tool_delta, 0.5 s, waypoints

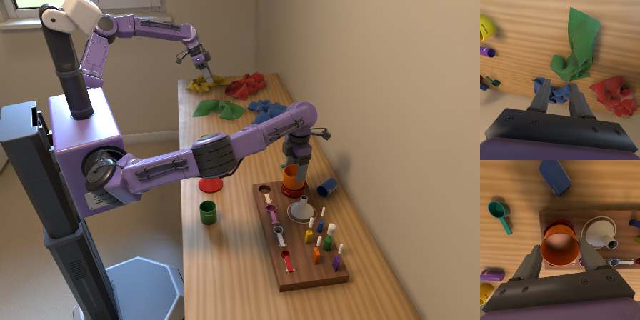R 178 723 878, 1 100 0, 32 0 -95, 70. L -138 666 1456, 40 91 -14, 1 15 99, 37. Base. Camera 844, 0 61 79, 100 0 0

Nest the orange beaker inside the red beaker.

R500500531500499500490 L500500500500500501500 B500500500
